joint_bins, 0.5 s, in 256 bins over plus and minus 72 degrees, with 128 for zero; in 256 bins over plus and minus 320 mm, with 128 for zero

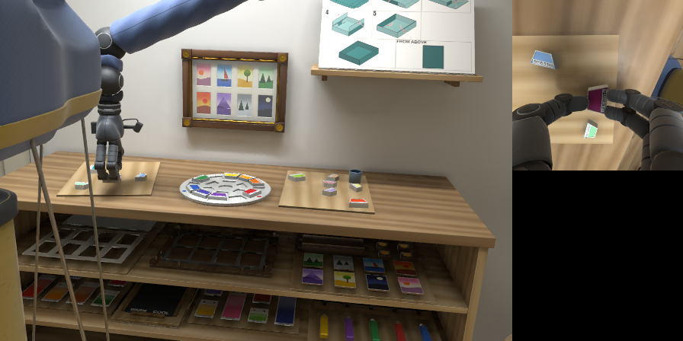R joints 87 21 -118 118 -65 -17 -6, 550 -18 845, 1 1 -100, -99 -17 -1, 24, tips 0 -25 158, 15 22 160, -15 22 160. Torso joints 826. Base. Camera -689 -570 1263, 95 12 -29, 13 -99 3

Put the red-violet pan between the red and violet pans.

133 154 119 137 134 126 93 16 128 128 128 128 127 128 128 127 128 129 128 128 128
